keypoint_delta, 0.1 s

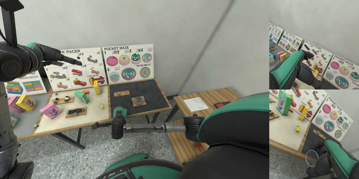R -88 573 275, -3 99 17, -6 -17 98, 69, tips 15 5 125, 23 89 126, 6 89 125, -10 40 66, -21 39 59. L -247 185 320, 35 62 70, 87 6 -49, 96, tips 15 12 123, 21 -106 124, 4 -106 125, -13 -107 122, -28 -104 102. Camera 1346, 2 74 67, 100 -3 0

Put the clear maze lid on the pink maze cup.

R500500500500500505500502496t500501499i500498500m500497500r500500500l500500500
